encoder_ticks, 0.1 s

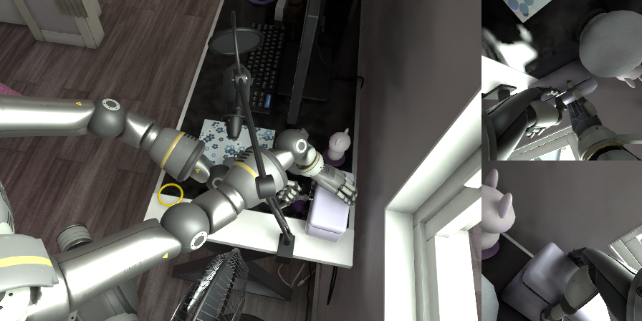R joints 77 -2 -17 33 150 73 -111, 825 -222 63, 5 -16 -99, 61 -78 16, 81, tips 12 -5 104, 17 97 99, 3 94 102, -10 97 98, -23 90 84. L joints 76 2 -91 57 -71 -20 -30, 748 -186 118, 70 -50 51, -24 52 82, 0, tips 28 -66 79, 27 -104 96, 4 -34 54, -8 -32 49, -19 -31 46. Torso joints 192. Camera 382 -459 957, 29 42 -86, 83 -56 0
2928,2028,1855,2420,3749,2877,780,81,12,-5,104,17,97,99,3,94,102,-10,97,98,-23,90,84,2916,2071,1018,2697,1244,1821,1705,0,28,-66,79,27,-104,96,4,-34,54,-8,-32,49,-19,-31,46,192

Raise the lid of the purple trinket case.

2924,2028,1856,2405,3752,2866,786,74,14,29,102,17,75,105,4,85,104,-10,94,99,-23,90,85,2921,2071,1022,2704,1252,1820,1696,0,28,-65,80,21,-84,104,4,-34,54,-8,-32,50,-18,-31,46,192
